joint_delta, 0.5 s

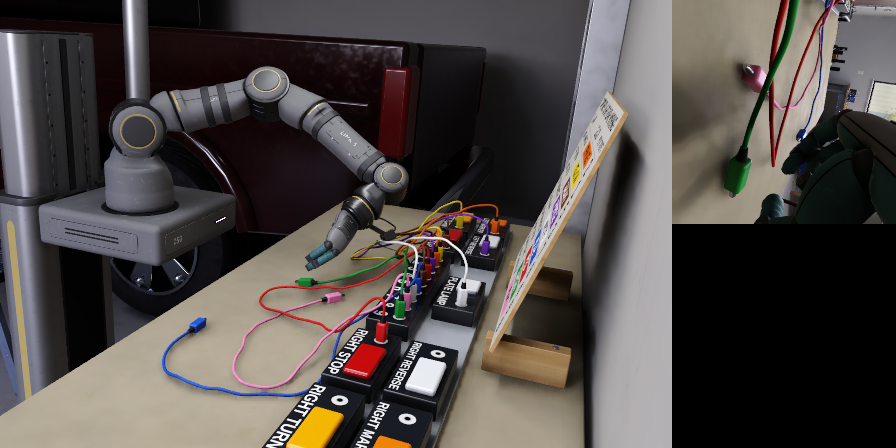R joints -39 69 -46 72 0 88 66, 442 -29 42, -71 -13 -69, 17 -99 0, 11, tips 14 22 90, 14 56 91, 6 36 62. Torso joints 565. Base. Camera 821 -965 432, -32 90 -29, 94 35 6

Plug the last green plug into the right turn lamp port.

R502503503499504497503501t500500500i500500500m500501500 B500500500
